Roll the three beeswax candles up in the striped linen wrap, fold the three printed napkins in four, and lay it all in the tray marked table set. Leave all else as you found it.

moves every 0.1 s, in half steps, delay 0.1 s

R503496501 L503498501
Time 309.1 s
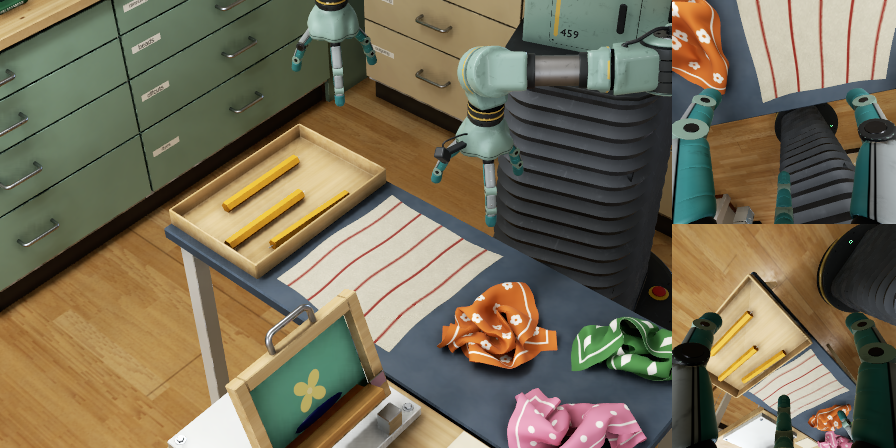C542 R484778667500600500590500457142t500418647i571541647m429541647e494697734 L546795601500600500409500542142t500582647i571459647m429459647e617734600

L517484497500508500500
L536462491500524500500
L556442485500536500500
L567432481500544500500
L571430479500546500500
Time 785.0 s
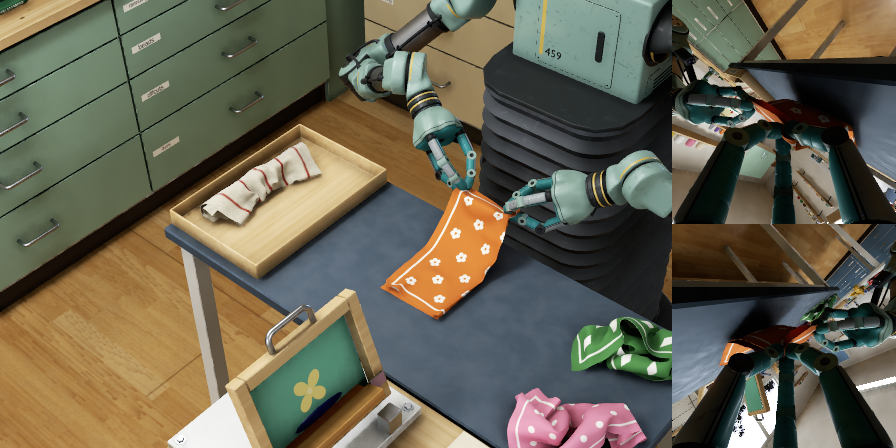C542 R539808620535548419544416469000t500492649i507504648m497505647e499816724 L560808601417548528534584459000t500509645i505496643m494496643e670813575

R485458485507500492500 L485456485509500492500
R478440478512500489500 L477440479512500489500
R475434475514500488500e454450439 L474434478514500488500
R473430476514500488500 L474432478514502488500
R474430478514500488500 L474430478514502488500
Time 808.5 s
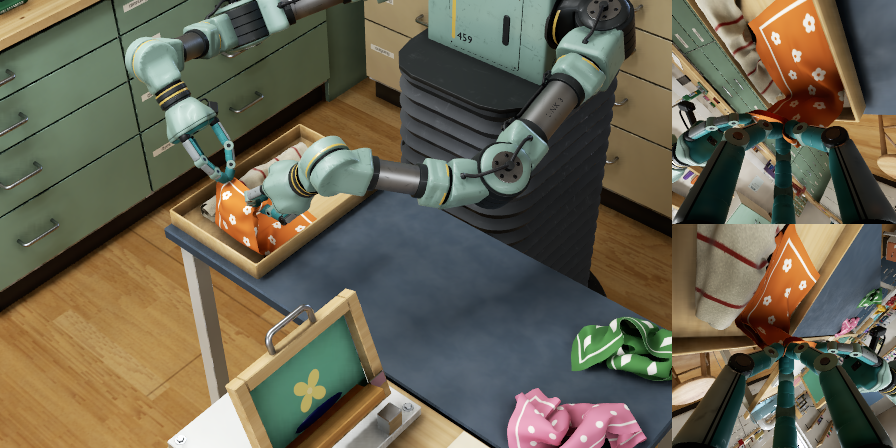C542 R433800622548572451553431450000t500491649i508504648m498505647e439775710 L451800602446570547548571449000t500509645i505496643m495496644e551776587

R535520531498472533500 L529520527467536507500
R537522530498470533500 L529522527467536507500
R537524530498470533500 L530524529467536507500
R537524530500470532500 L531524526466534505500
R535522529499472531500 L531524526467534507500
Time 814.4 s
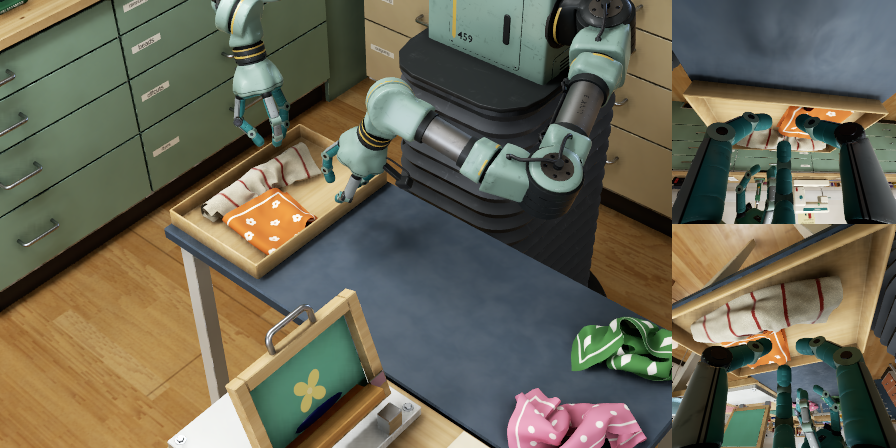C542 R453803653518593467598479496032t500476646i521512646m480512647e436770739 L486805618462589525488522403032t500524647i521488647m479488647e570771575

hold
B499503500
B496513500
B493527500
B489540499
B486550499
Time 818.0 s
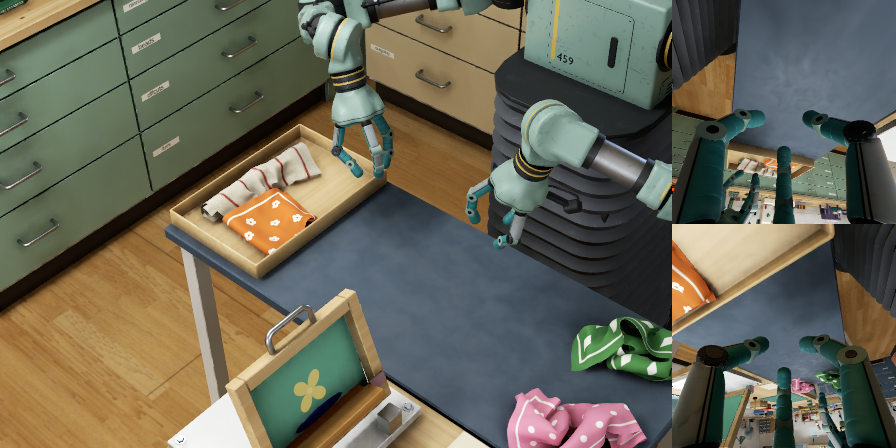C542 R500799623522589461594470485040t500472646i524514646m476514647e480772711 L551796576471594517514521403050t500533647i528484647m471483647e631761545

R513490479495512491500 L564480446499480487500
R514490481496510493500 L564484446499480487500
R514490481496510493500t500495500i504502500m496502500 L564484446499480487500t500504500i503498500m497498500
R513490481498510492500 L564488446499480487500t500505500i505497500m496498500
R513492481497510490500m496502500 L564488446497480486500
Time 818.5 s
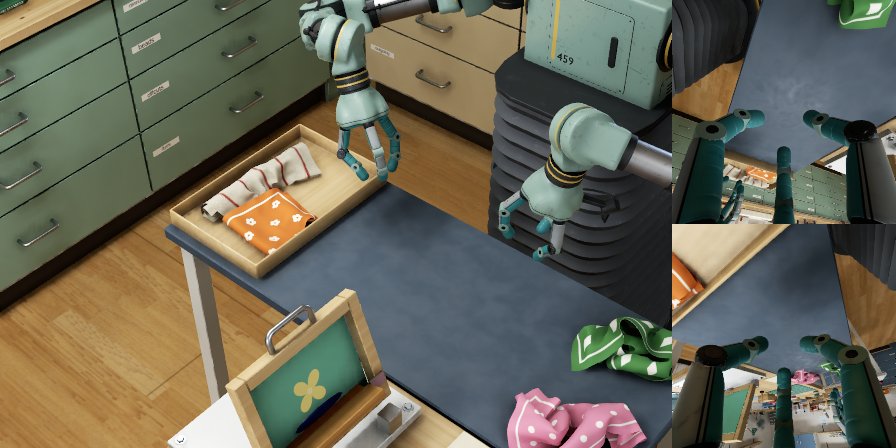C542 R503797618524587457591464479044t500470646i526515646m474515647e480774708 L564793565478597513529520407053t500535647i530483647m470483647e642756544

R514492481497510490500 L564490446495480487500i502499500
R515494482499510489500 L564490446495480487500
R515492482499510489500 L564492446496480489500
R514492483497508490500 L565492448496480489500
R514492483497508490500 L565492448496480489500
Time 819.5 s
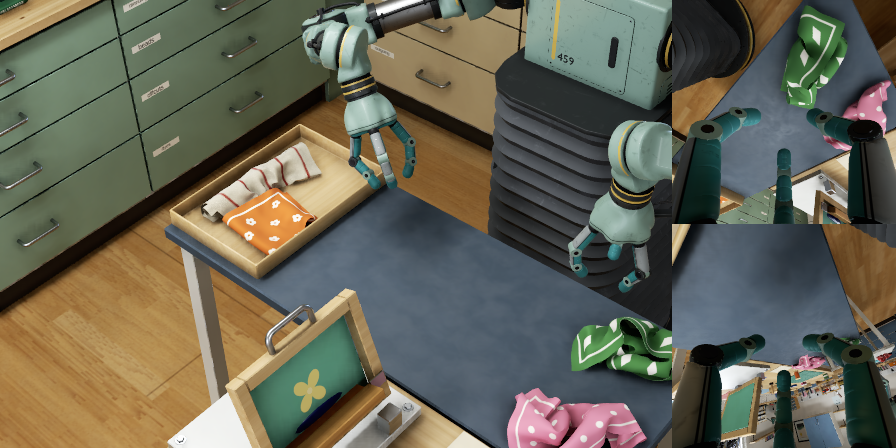C542 R508795610530582451582451469050t500467646i528516646m471516647e482778702 L590790543492600504557507418059t500538647i533481647m467481647e662748544

R515494487497508490500 L565496448496480489500
R514494488497508490500 L562496451496480489500
R511496491498506492500 L545496466496486493500
L525496484497492495500
L509496495
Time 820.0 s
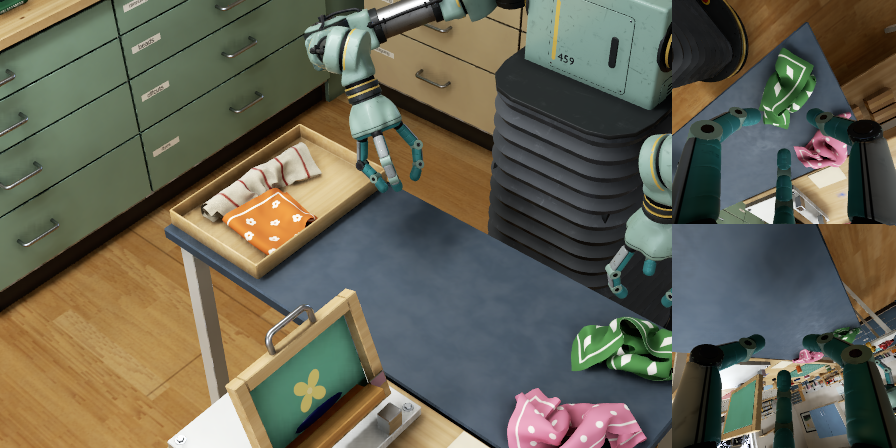C542 R511795607533579448577446466050t500467646i528516646m471516647e483781700 L602790534499600501567501426059t500538647i533481647m467481647e670746546

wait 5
R499498503 L499498503
hold
hold
L499498503
hold
hold
L517506490507500508500t500497499i497502499m503502499
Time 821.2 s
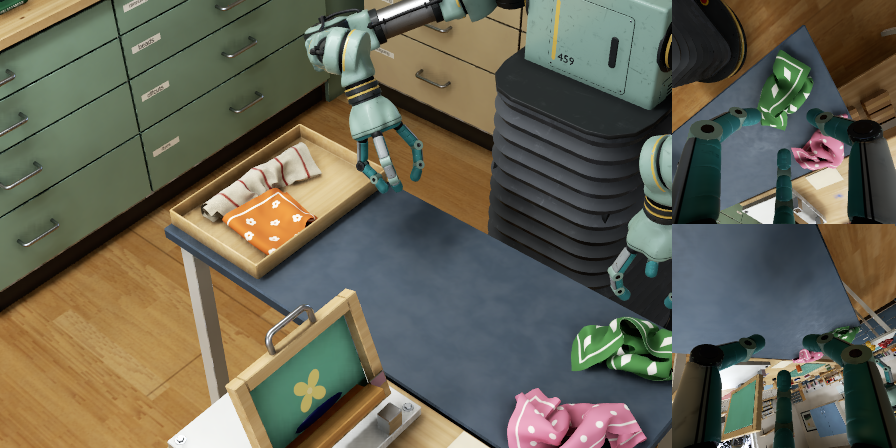C542 R511795607533579448576445465050t500467646i528516646m471516647e483781699 L602790533500600500567500426059t500538647i533481647m467481647e670746546

L536514478515500515500t500492498i491505498m509505497
R501498502 L552522466522498520500t500497499i497502499m504502499
L556524464524500523500t500493499i492505498m509505498
L552528466525500525500t500503501i503498501m497498501
L547528469525500525500
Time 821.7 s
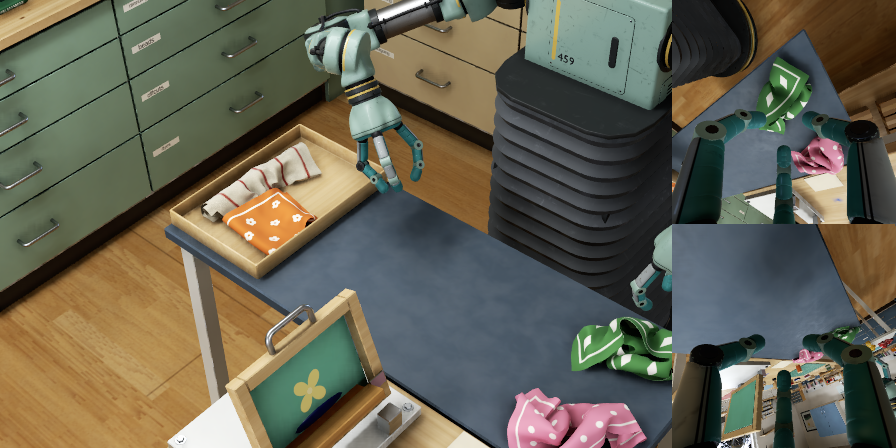C542 R511795607533579448576445465050t500467646i528516646m471516647e483781700 L609794528489599512567516427044t500531645i526485645m475486645e678749548

L542530472524500523500
L539532476524498523500t500500501i501500501m499499501
L535534480524500523500
L531536482524500523500t500498500i499501500
L528538484523500521500
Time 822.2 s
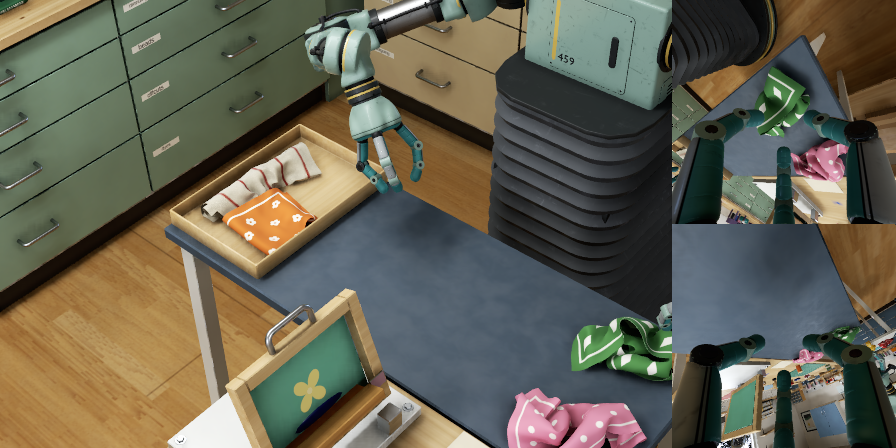C542 R510795607533579448576445465050t500467646i528516646m471516647e483781700 L617801524474592529562539432051t500534647i529483647m471483647e686755551

L526540485523500521500
L525542488523500521500
L524542489523498521500
L520544491523498521500
L519546494523500521500
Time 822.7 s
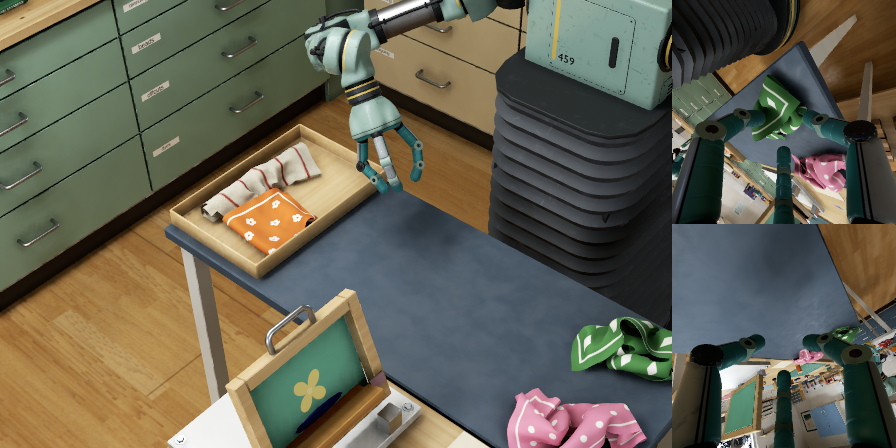C542 R511795607533579448576445465050t500467646i528516646m471516647e483781699 L622809521460581543555559440050t500533647i529484646m471483647e688759552

L516548496523500521500
L513548499522500520500
L507534501515500515500
L504518503
hold
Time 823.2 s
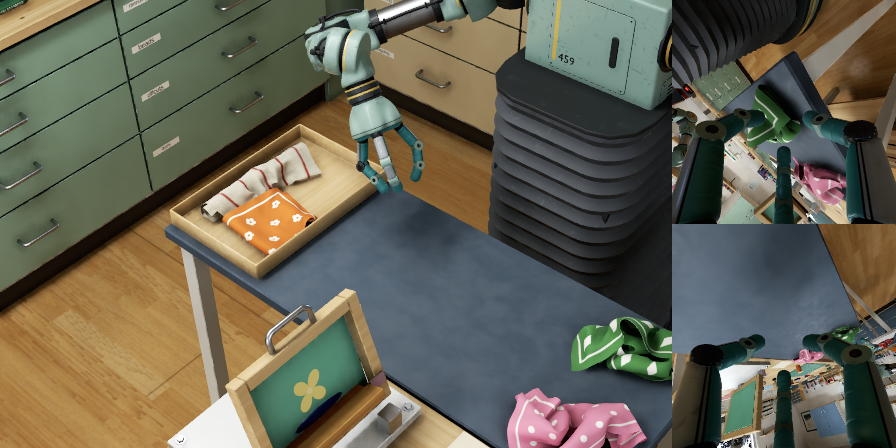C542 R511795607533579448576445465050t500467646i528516646m471516647e483781699 L624818520450568554546574450050t500533647i529484646m472483647e684765551

hold
hold
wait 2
L494500510
L490502519t500496499i495503499m505503499
L486504524t500498500i498501500m502501500
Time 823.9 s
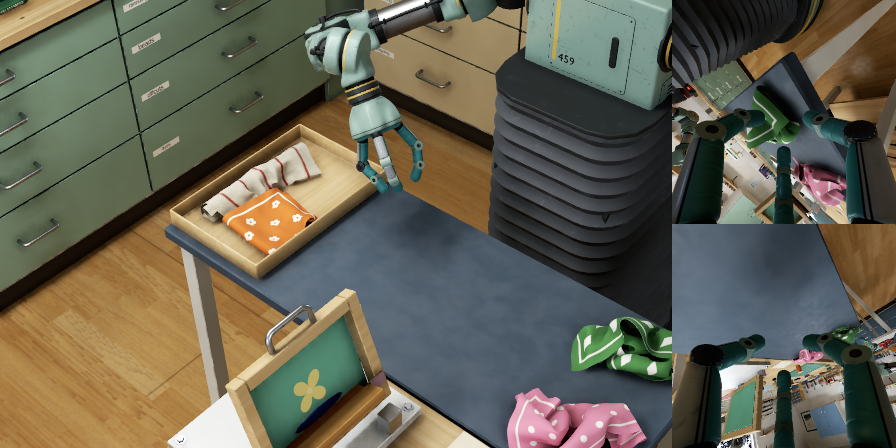C542 R511795607533579448576445465050t500467646i528516646m471516647e483781700 L624819520450567555545574450050t500533647i529484646m472483647e684766551

L484504525t500495499i494503498m506504498
L484504525t500501500i501499500m499500500
L483502523t500501500i500500501m500500501
L483502523t500501501m498499501
L484500520
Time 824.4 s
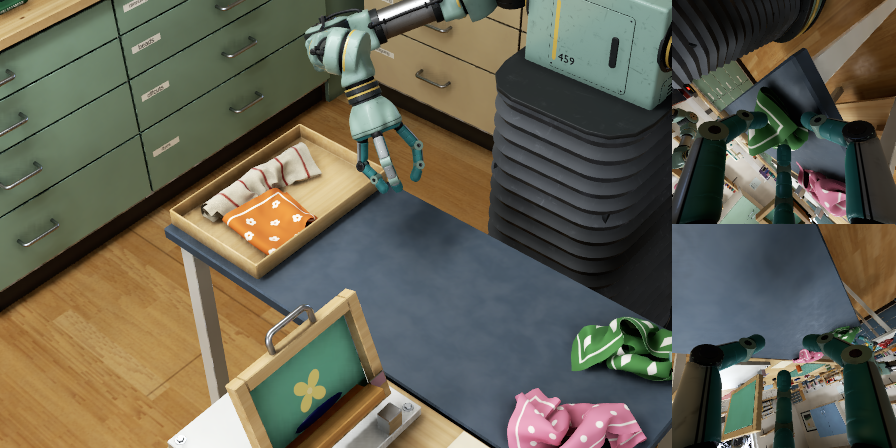C542 R511795607533579448576445465050t500467646i528516646m471516647e483781700 L621820525450567555545574450044t500530646i526485646m474485646e686767552

L484500520
L483500519
L483498519
L483498519
hold
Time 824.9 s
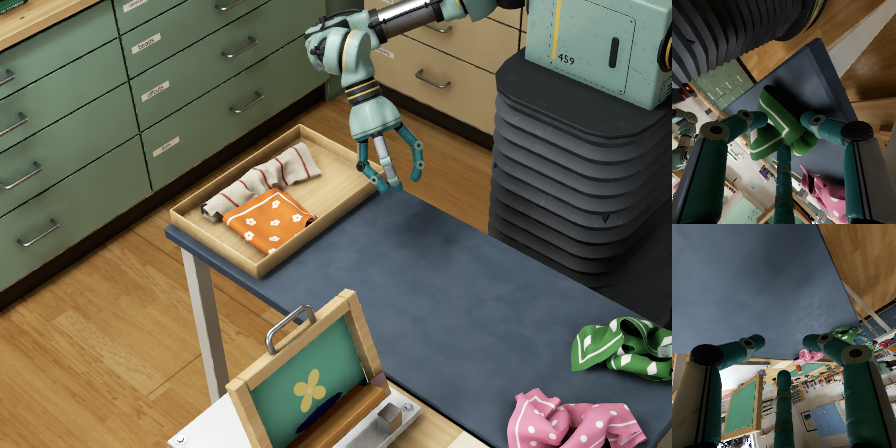C542 R511795607533579448576445465050t500467646i528516646m471516647e483781699 L617821528450567555545574450044t500530647i526485647m474485647e687768553

L493496508501500502500
hold
hold
hold
L499498503t500494500i495503500m507504500
L501500502m509505500
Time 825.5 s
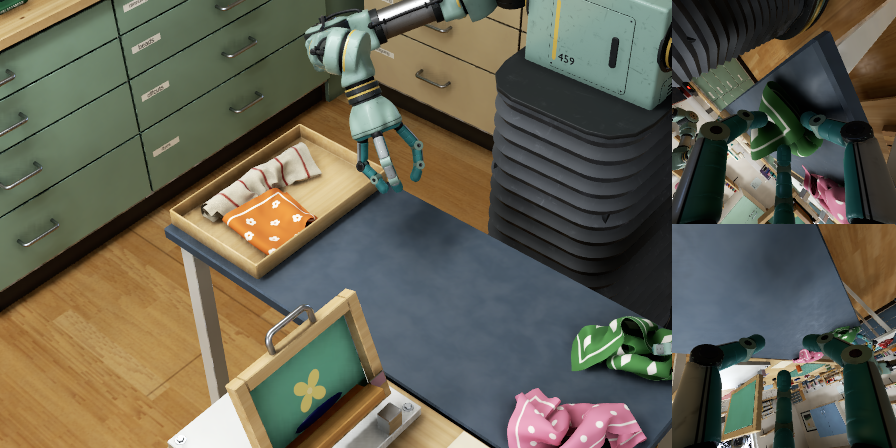C542 R511795607533579448576445465050t500467646i528516646m471516647e483781699 L616821529449567555545575451044t500530647i526485647m474485647e687768553

L503500501t500494500i495503500m504503500
L503500501t500494500i495503500m504503500
L502500499499500498500t500496498i495503498m505503498
L502500499t500490496i487507494m513507494
L502500499t500485493i481511489m520511489
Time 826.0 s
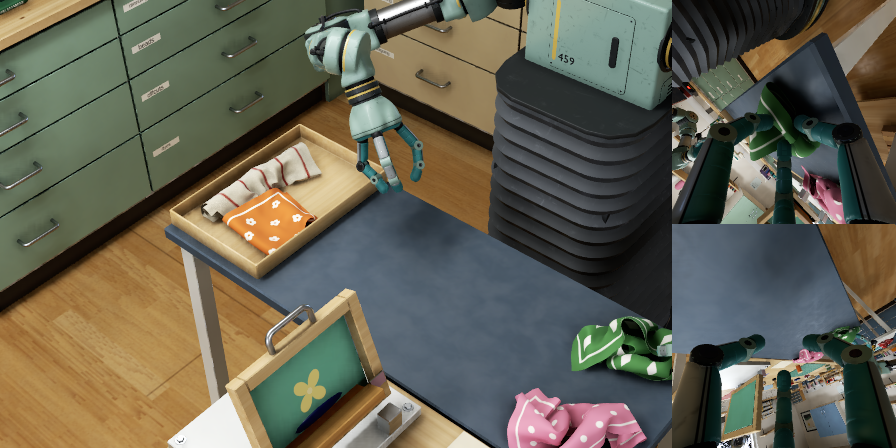C542 R511795607533579448576445465050t500467646i528516646m471516647e483781699 L616821528450567555545575451026t500521647i519489647m482490646e687768553

L503500498i484509491m516509491
Lt500491496i489506494m511506494
L503500498t500492497m508505496
Li492505496
L503500498m509506495
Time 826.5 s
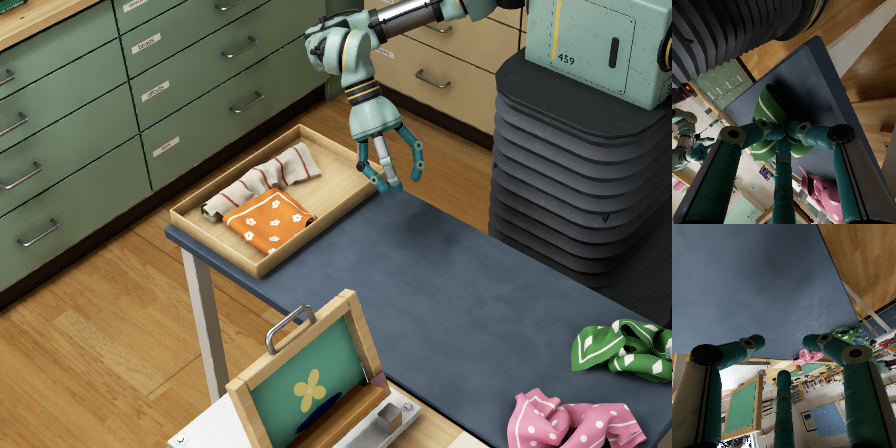C542 R511795607533579448576445465050t500467646i528516646m471516647e483781699 L617822528450567555545574451000t500511643i506496640m495496640e686768552

L503500498t500491496i491506495
Lm510506494
L503500501t500490495i490506494
L503500501m510507494
L503500501
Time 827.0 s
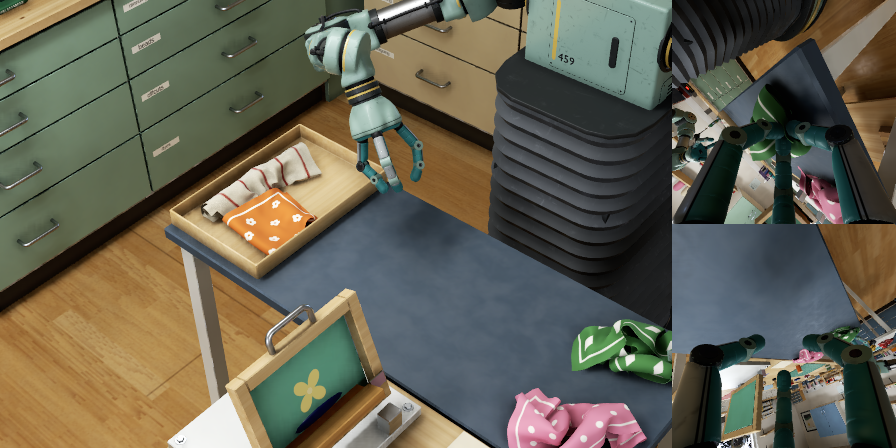C542 R511795607533579448576445465050t500467646i528516646m471516647e483781699 L617822527450567555545574451000t500511644i506496642m495496641e686768552

Lm511507493
Lt500489495i489506494
hold
L499498503i489506493
Lt500488494i488507492m512508492
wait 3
R497498506494494501500 L499480503
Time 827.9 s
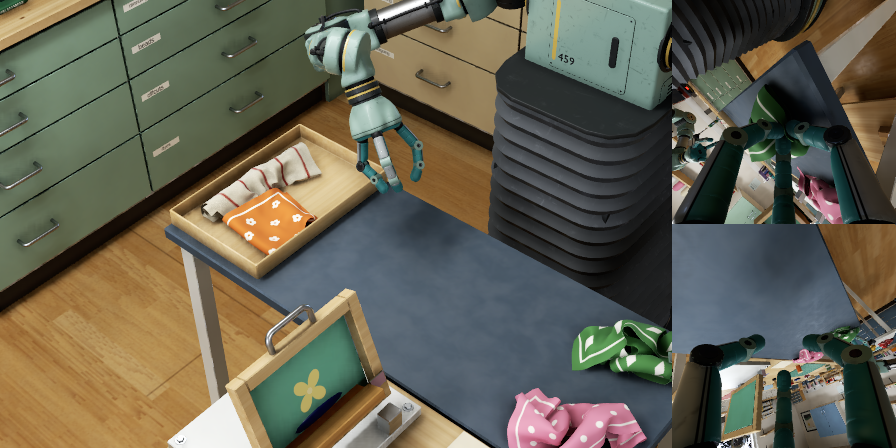C542 R511795607533579448576445465050t500467646i528516646m471516647e483781699 L618823526450567555545574451000t500511645i506496642m495496642e685769552

R493498508489488501500 L496464505499500498500
R492498511485484502500 L494450506496500497500
R491498512483482503500 L491444508
R491498512483482503500 L489442509496500497500
R490498510481480504500 L486440508
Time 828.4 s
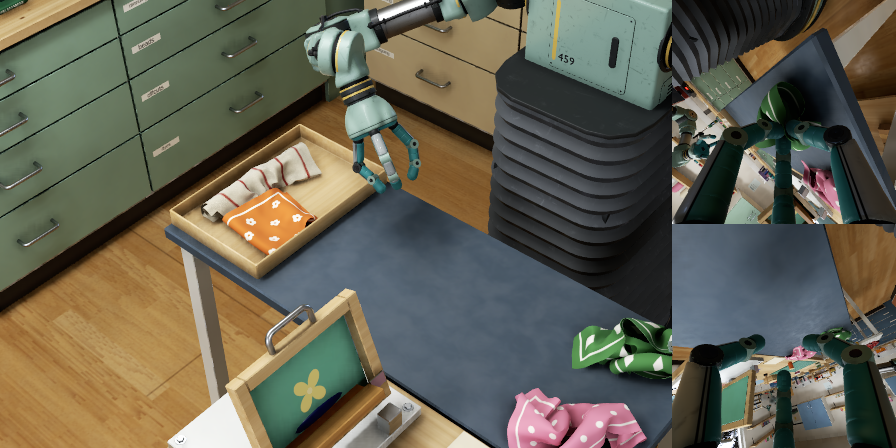C542 R509795608537575445579444477050t500467646i528516646m471516647e483783702 L617816527451568554546573450000t500511645i506496642m495496642e687766552

R491498509481480504500 L483436510
R491498509481480504500 L480432513499500498500
R492498511481480504500 L476428518
R491498512481480504500 L472426520497500499500
R491500512480480505500 L467424523497502499500
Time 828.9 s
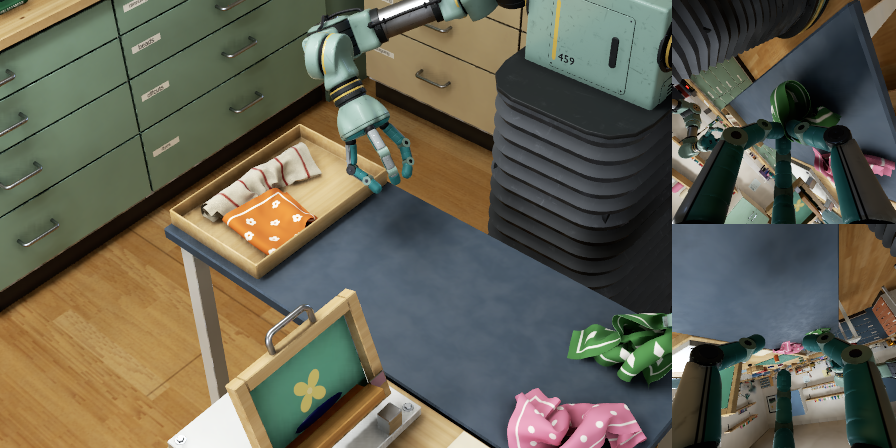C542 R508795610543569442583444495050t500467646i528516646m471516647e484785707 L613803529452570553547572449000t500511645i506496642m495496642e687762552

R491500512480480505500 L464422525
R491500509480480505500 L460420527499500498500
R491498509481480504500 L459420530499500498500
R491498509481480504500 L456420532
R491498509480480505500 L456422532497500499500
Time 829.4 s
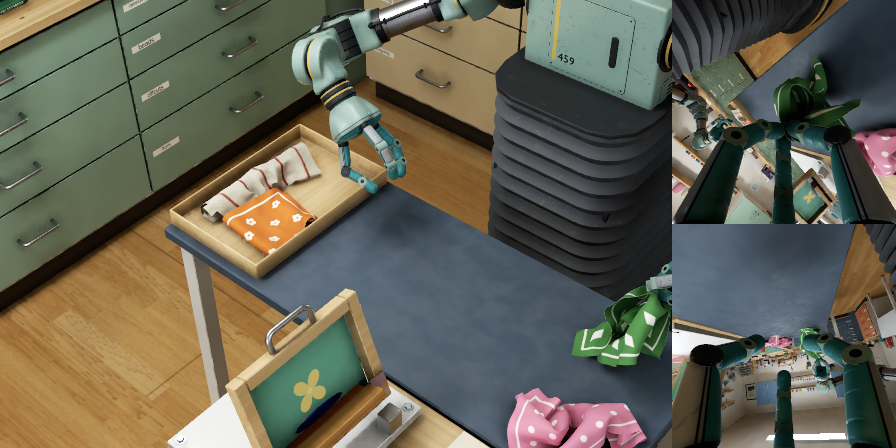C542 R506795611550562439584447514050t500467646i528516646m471516647e485787710 L605788533453571552548571448000t500511645i506496642m495496642e684758550

R493498508480482505500 L454424533
R494500510480482505500 L455428534
R493500508481482504500 L455430534499500498500
R493498508481484504500 L453432535
R493498508481484504500 L451432535
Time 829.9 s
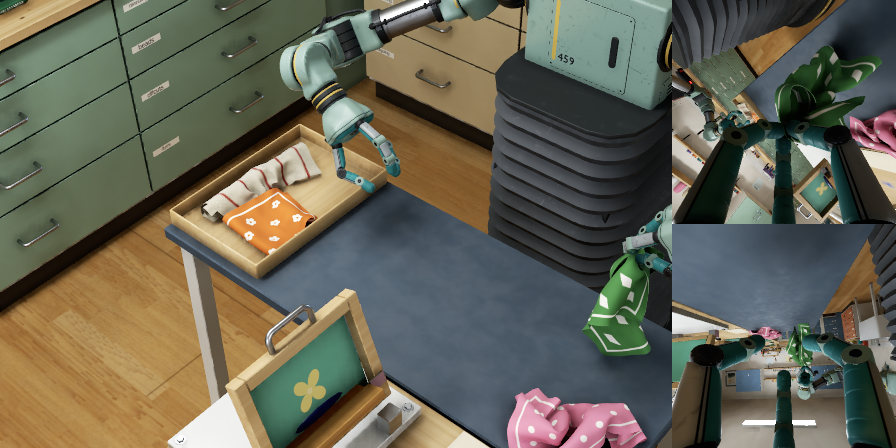C542 R505795613556555438582452532050t500467646i528516646m471516647e486789712 L596774539453572552548570447000t500511645i506496642m495496642e679754548

R495498507480486505500 L449434536
R495498507480484505500 L447434537497500499500
R495500507480486505500 L446434539
R495500507481486504500 L445436540e441466489
R495500507481486504500 L443438541e443466493
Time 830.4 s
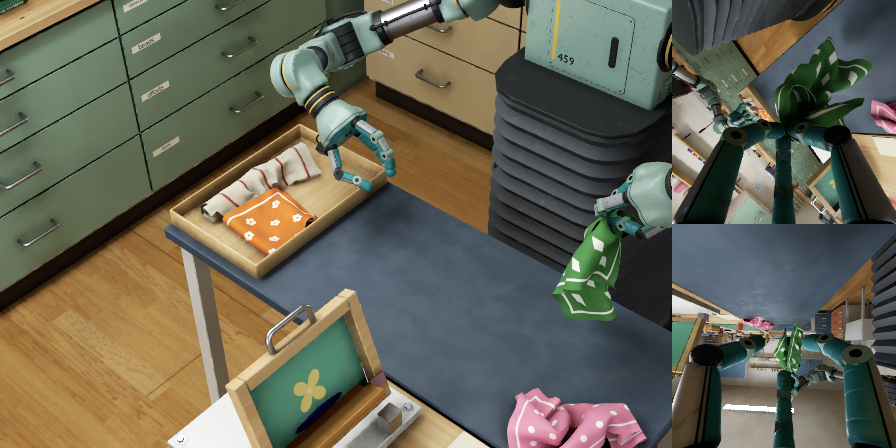C542 R503795614561548437579460547050t500467646i528516646m471516647e486791714 L585761546454573551549569446000t500511645i506496642m495496642e670749546

R495500507481484506500 L443440541
R497500506481484506500 L442444544499500498500
R497500506480484505500 L442446544
R497498506481486504500 L442452544497500499500
R498500505481486504500 L444456543
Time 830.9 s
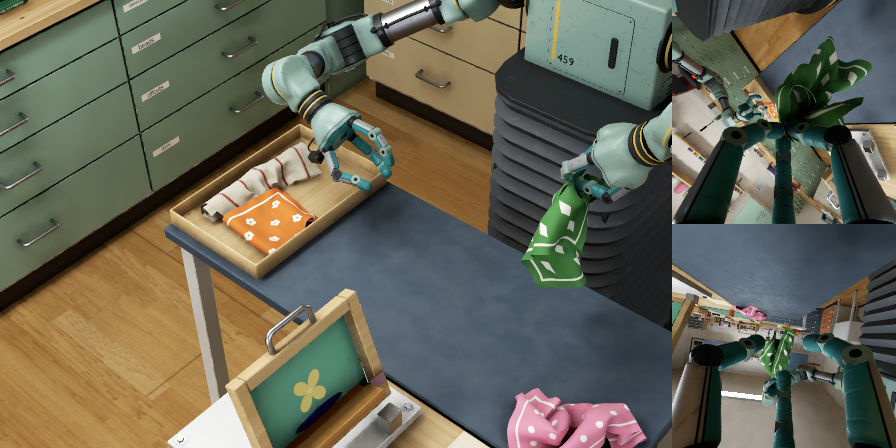C542 R502795615567542438574470560050t500467646i528516646m471516647e487793714 L573750554455573550550568446000t500511645i506496642m495496642e658743544

R497500504481486504500 L446462542
R499500503483488503500 L446468542
R497500504484490504500 L445472545
R500500504486492503500 L443474546
R500498504488492502500 L443474546
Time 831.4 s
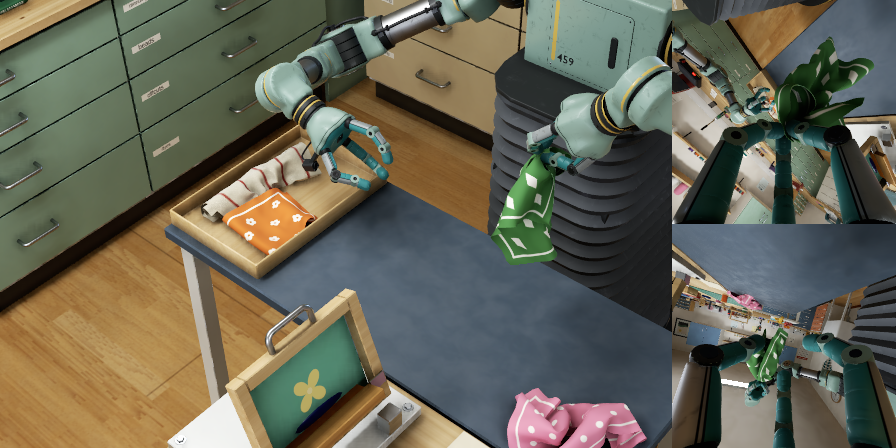C542 R502795615571536439570479569050t500467646i528516646m471516647e488794713 L561744562455574550550567445000t500511645i506496642m495496642e647738545

R500498504488492502500 L444476547
R499498503488494502500 L444478547
R499500503488494502500 L444480547
R499500503488494502500 L446482546
R499498503488492502500 L448484545
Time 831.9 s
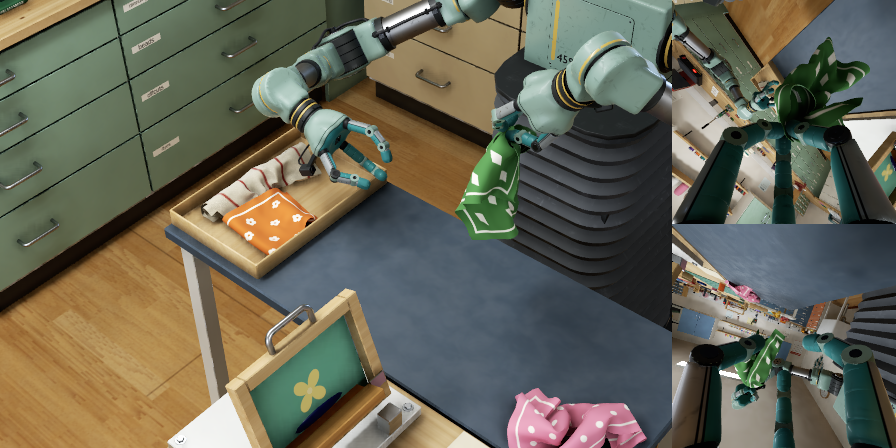C542 R501796616573532440566486574050t500467646i528516646m471516647e488795712 L549739571455574550550567445000t500511645i506496642m495496642e636735546

R501498502488492502500 L450486542
R501498502488494502500 L455488539
R501498502489494501500 L460490534
R504498503490496503500 L466494533
R504498503492496502500 L471496530
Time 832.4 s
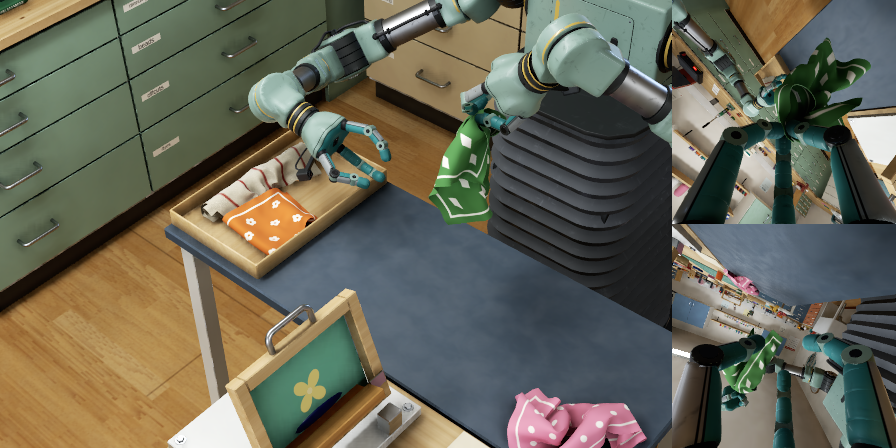C542 R501796616576528441563493578050t500467646i528516646m471516647e489796712 L539737578455574550550567445000t500511645i506496642m495496642e625732549

L473498526
R503498501496498500500 L476498523
R503498501497498502500 L478498522
R503498501495498503500 L479498521
L483498519
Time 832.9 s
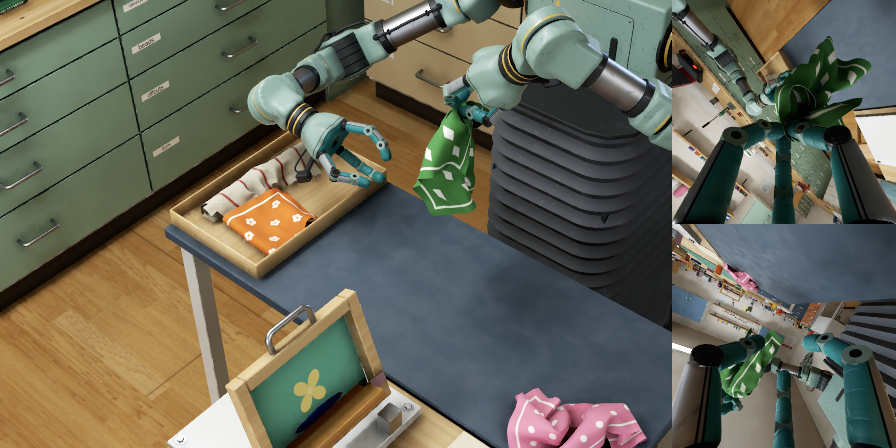C542 R501796616577526441561497579050t500467646i528516646m471516647e489796711 L533737583455574550550567445000t500511645i506496642m495496642e620732551

R503496501497500502500 L486496517
hold
R504496500498500501500
L501498502
L503498501
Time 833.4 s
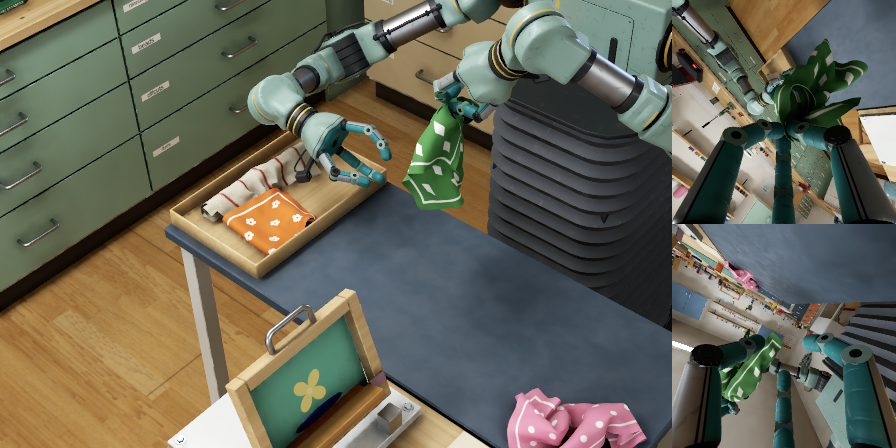C542 R501796616576526441561499579050t500467646i528516646m471516647e489796711 L530737586455574550550567445000t500511645i506496642m495496642e617731552

hold
hold
hold
hold
R503496498 L506498499
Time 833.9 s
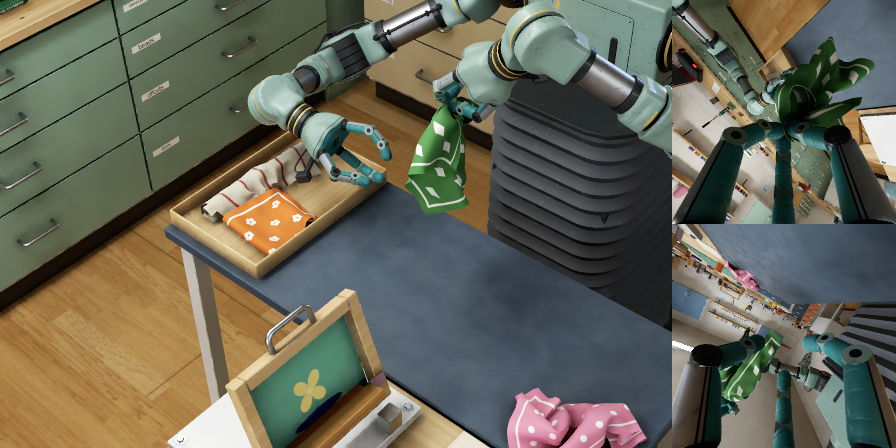C542 R501796616577526441561499579050t500467646i528516646m471516647e489796711 L530737586455574550550567445000t500511645i506496642m495496642e616731552

L506498499499500498500
hold
hold
hold
hold
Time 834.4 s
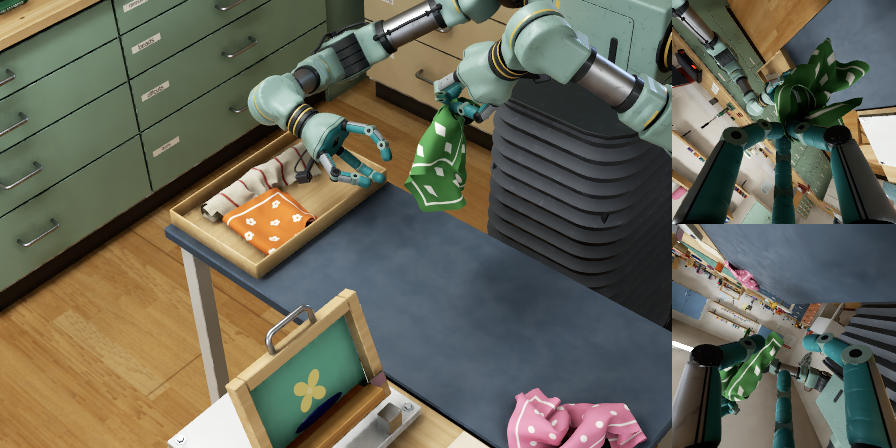C542 R501796616577526441561499579050t500467646i528516646m471516647e489796711 L531737585455574550550567445000t500511645i506496642m495496642e617731552

hold
hold
hold
hold
hold
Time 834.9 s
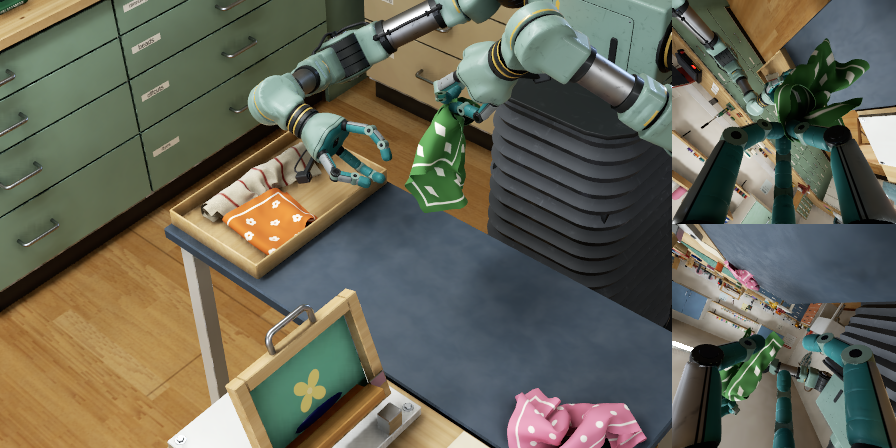C542 R501796616577526441561499579050t500467646i528516646m471516647e489796711 L531737585455574549550567445000t500511645i506496642m495496642e616731552

hold
hold
hold
hold
hold
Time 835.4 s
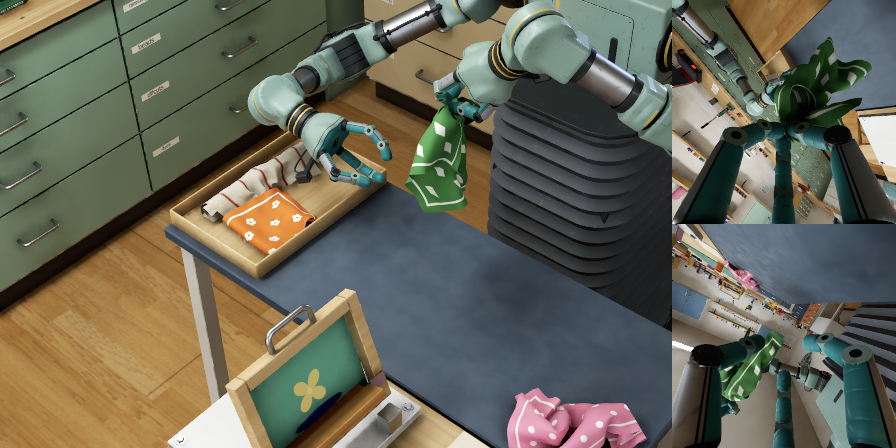C542 R501796616577526441561499579050t500467646i528516646m471516647e489796711 L531737585455574549550567445000t500511645i506496642m495496642e616731552

hold
hold
hold
hold
hold
hold
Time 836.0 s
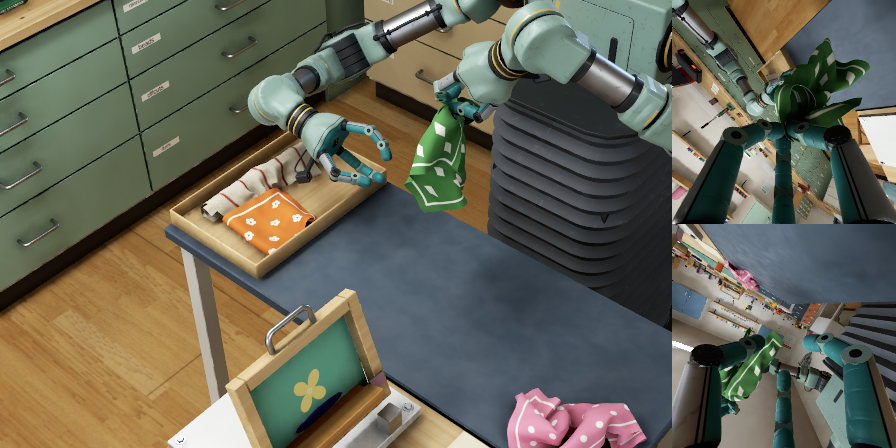C542 R501796616577526441561499579050t500467646i528516646m471516647e489796711 L531737585455574549550567445000t500511645i506496642m495496642e616731552

hold
R503496498m501499500
R506488478497498499500t500505500i496498500m504498500
R510478456
R513470438496496497500t500501500i499500500m502499500
R515468432498496497500t500505499i493496498m508496498 L504498500
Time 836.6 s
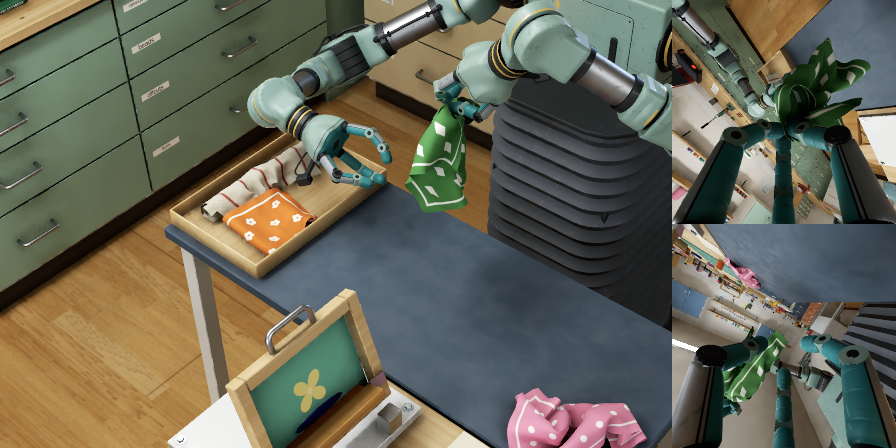C542 R501794612577525441560500580043t500471646i525515646m474515647e489796708 L531737585455574549550567445000t500511645i506496642m495496642e616731552

R518470435498494497500t500501500i499499500m501499500
R519472439496496497500t500504499i495497499m505497498
R524478445496496497500t500499501i502501501m498501501
R527484450496496497500i501501501m499500501
R533490456t500502499i497498499m503498499
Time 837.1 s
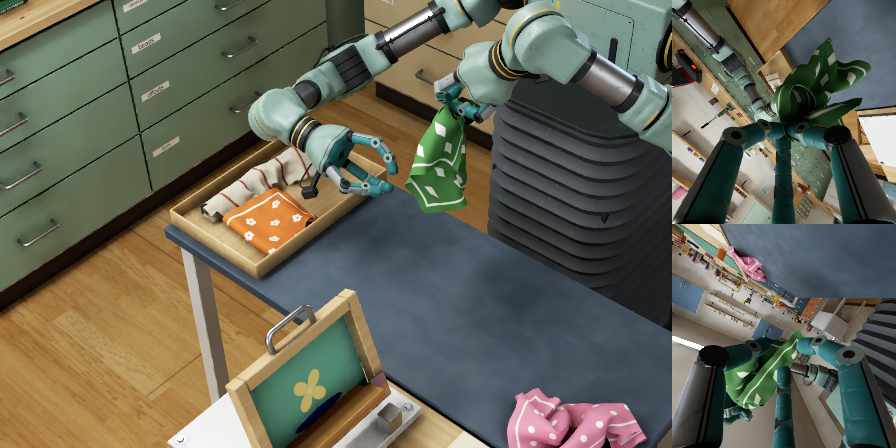C542 R505789599580522444558500582036t500473646i522513646m478513646e489794695 L531737585455574549550567445000t500511645i506496642m495496642e617731552

R536494462t500501500i501500500m500500501
R539496462t500504498i495497498m505497498
R538496465t500507498i492496497m508496497
R539496467t500499501i501501501m499501500
R539496467
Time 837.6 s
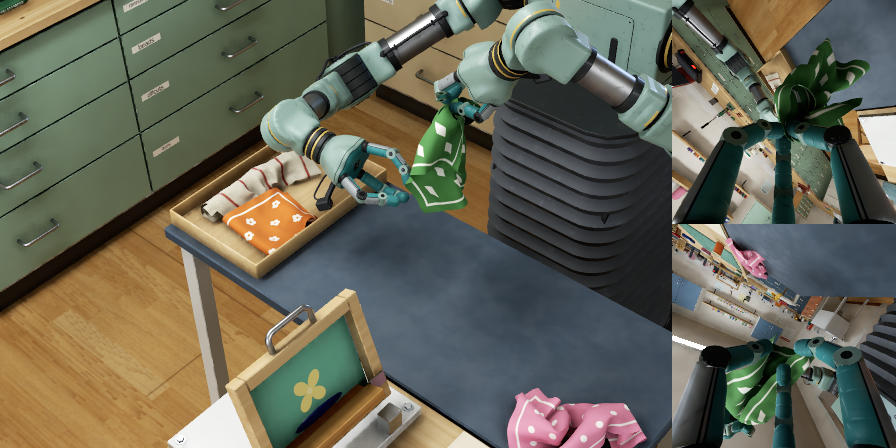C542 R512788591581521445557500582025t500478645i517510644m483510644e491795687 L531737585455574550550567445000t500511645i506496642m495496642e617731552

R539498467
R537498468e519510464
R535498469
R534498471
R526498481
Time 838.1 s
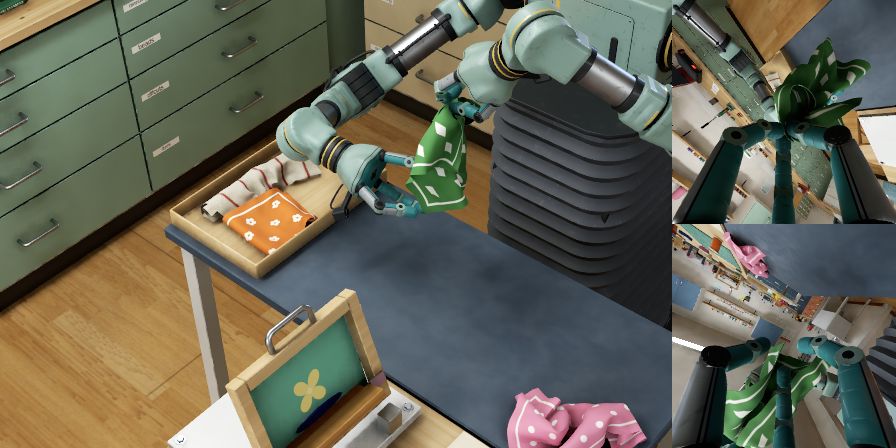C542 R519788585581521445557500582036t500474647i522513646m478513646e494797681 L531737585455574550550567445000t500511645i506496642m495496642e617731552

hold
hold
hold
R503498501
hold
